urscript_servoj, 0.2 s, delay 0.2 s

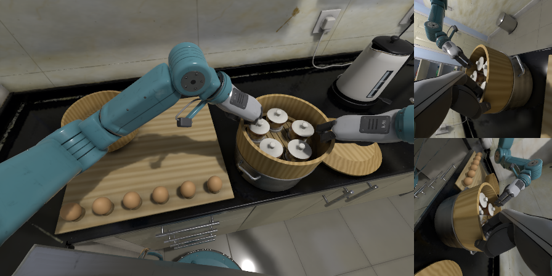R joints 107 82 -109 128 88 -38 -45, 444 -267 165, 45 -8 -89, 17 99 -1, 1, tips 17 40 122, 22 55 123, 5 57 124. L joints 60 15 -53 106 56 -75 -39, 482 -48 164, 45 -9 -89, 16 99 -1, 1, tips 15 -40 122, 19 -56 124, 4 -56 123. Torso joints 288. Base. Head 6 54. Camera 148 8 533, 58 7 -81, 11 -99 0
servoj([1.8751, 1.4273, -1.8970, 2.2327, 1.5412, -0.6553, -0.7851]) # right
rq_move(252) # right
set_thumb([0.017, 0.040, 0.122]) # right
set_index([0.022, 0.055, 0.123]) # right
set_middle([0.005, 0.057, 0.124]) # right
servoj([1.0552, 0.2602, -0.9280, 1.8496, 0.9823, -1.3010, -0.6754]) # left
rq_move(253) # left
set_thumb([0.015, -0.040, 0.122]) # left
set_index([0.019, -0.056, 0.124]) # left
set_middle([0.004, -0.056, 0.123]) # left
set_torso([0.288])
set_base([0.000, 0.000, 0.0000])
set_head([0.1115, 0.9484])

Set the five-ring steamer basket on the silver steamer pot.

servoj([1.8731, 1.4245, -1.8968, 2.2323, 1.5374, -0.6525, -0.7803]) # right
rq_move(242) # right
set_thumb([0.017, 0.037, 0.123]) # right
set_index([0.022, 0.057, 0.124]) # right
set_middle([0.005, 0.059, 0.124]) # right
servoj([1.0545, 0.2596, -0.9296, 1.8451, 0.9825, -1.2988, -0.6782]) # left
rq_move(243) # left
set_thumb([0.015, -0.039, 0.122]) # left
set_index([0.019, -0.058, 0.124]) # left
set_middle([0.004, -0.058, 0.123]) # left
set_base([0.000, 0.000, 0.0002])
